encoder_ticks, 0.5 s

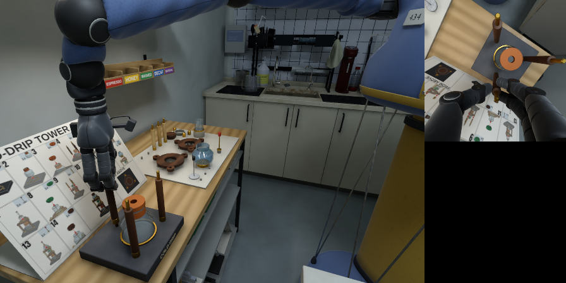R joints 93 -2 -122 40 -71 25 49, 1013 0 175, -1 -1 -100, 7 100 -1, 6, tips 0 -17 176, 15 11 178, -15 13 178. Torso joints 833. Base. Camera 873 518 492, -21 -89 -40, -97 23 1
3101,2027,659,2503,1245,2337,2610,6,0,-17,176,15,11,178,-15,13,178,833,0,0,2048

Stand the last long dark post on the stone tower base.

3090,2026,658,2497,1252,2331,2609,0,0,-14,175,15,8,176,-15,9,177,833,0,0,2048
